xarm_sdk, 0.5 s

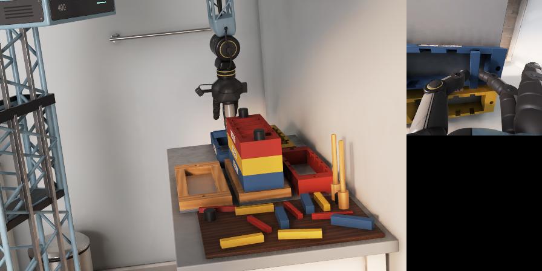R 406 475 68, -8 13 -99, -40 90 15, 16, tips 0 -21 176, 30 114 166, 0 19 178, -30 116 165. Base. Camera 1042 -1423 537, -35 91 -24, 94 33 -9
arm.set_servo_cartesian([406.4, 475.4, 67.6, 171.2, -1.0, -155.8])
arm.set_gripper_position(92)
arm.move_thumb(0.0, -21.0, 175.8)
arm.move_index(30.3, 113.5, 166.3)
arm.move_middle(0.0, 18.8, 177.8)
arm.move_ring(-30.3, 115.7, 164.7)
base.move(0.0, 0.0, 0.0)

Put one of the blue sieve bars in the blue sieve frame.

arm.set_servo_cartesian([404.5, 477.9, 64.7, 176.6, -0.9, -156.0])
arm.set_gripper_position(8)
arm.move_thumb(0.0, -19.9, 175.9)
arm.move_index(30.3, 119.7, 160.6)
arm.move_middle(0.0, 15.3, 176.4)
arm.move_ring(-30.3, 119.1, 161.8)
